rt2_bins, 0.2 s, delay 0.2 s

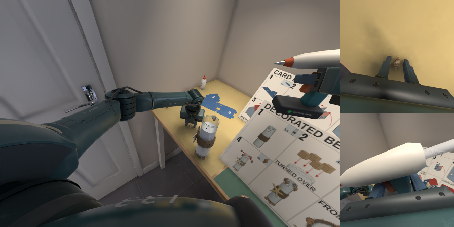R 539 -154 392, 87 23 -44, 26 -96 0, 55. L 601 156 14, 17 3 -98, 18 -98 0, 32. Base. Camera 104 36 566, 65 32 -69, 44 -90 0

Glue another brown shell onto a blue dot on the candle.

0 128 128 128 128 128 128 133 128 128 129 128 128 128 182 128 128 128
